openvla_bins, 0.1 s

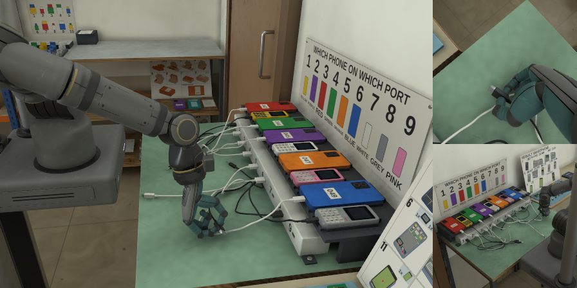R 8 167 703, 76 58 30, -62 79 4, 0, tips 16 29 91, 16 46 92, 6 37 53. Base. Camera 502, 1 -89 -46

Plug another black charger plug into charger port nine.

130 130 125 129 124 121 0 128 128 128 128 128 128 128 128 128 128 128 128
